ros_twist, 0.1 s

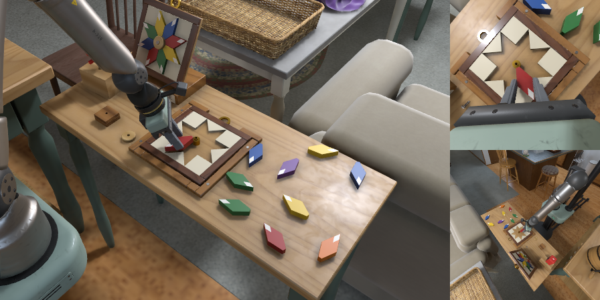R 487 13 46, 28 -28 -92, -70 -72 0, 33. Base. Camera -35 -566 809, 54 44 -72, 63 -78 0

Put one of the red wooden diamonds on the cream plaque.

twist: {linear: {x: -0.003, y: 0.002, z: -0.023}, angular: {x: 0.00, y: 0.00, z: 0.00}}
gripper: {position: 0.000}
cmd_vel: {linear: {x: 0.000, y: 0.000}, angular: {z: 0.00}}
